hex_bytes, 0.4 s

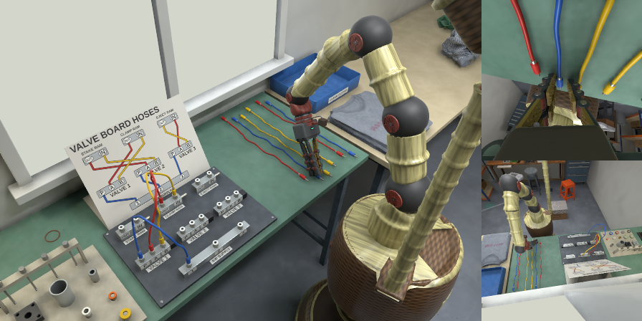R 271 1023 1024, 26 76 -59, 71 26 66, 22. Base. Camera 1049, 0 69 72, 100 1 0

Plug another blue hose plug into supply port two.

8027F9805800800800FFF800800800
